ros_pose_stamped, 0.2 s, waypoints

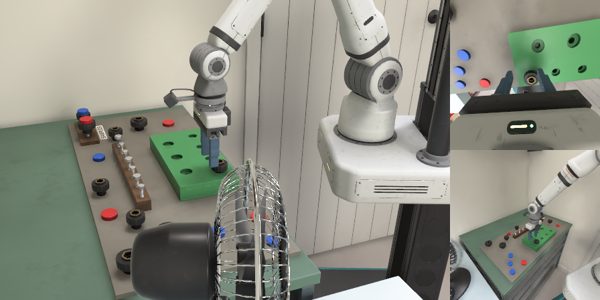R 467 207 103, 1 0 -100, 32 -95 0, 52. Camera 423 1285 658, 1 -89 -45, -100 -1 1
pose: {position: {x: 0.4675, y: 0.2074, z: 0.1032}, orientation: {x: -0.986, y: -0.164, z: -0.003, w: 0.001}}
gripper: {position: 0.0522}

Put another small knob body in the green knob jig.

pose: {position: {x: 0.5040, y: 0.2460, z: 0.1071}, orientation: {x: -0.992, y: -0.125, z: -0.003, w: 0.002}}
